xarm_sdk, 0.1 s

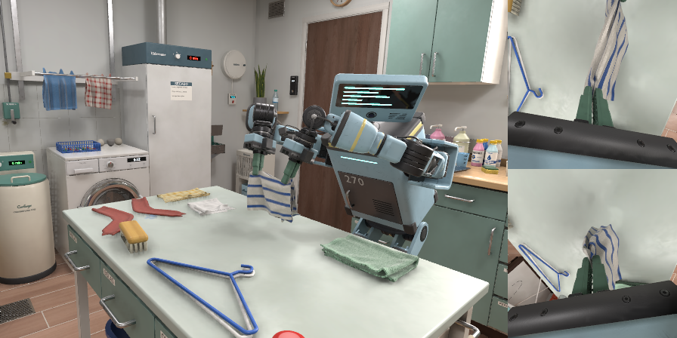R 649 -79 1047, 30 22 -93, -95 -1 -31, 4. L 651 63 1047, 30 -20 -93, -95 0 -31, 4. Base. Camera 1447 833 1300, -64 -74 -20, -76 65 3
right.set_servo_cartesian([649.4, -78.7, 1047.0, -161.7, 12.1, -85.4])
right.set_gripper_position(30)
left.set_servo_cartesian([650.9, 63.4, 1047.2, -161.6, -11.1, -93.7])
left.set_gripper_position(33)
base.move(0.0, 0.0, 0.0)

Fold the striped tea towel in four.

right.set_servo_cartesian([649.2, -79.1, 1047.4, -161.7, 12.0, -85.3])
right.set_gripper_position(20)
left.set_servo_cartesian([650.9, 63.3, 1047.2, -161.6, -11.0, -93.7])
left.set_gripper_position(29)
base.move(0.1, 0.0, 0.0)
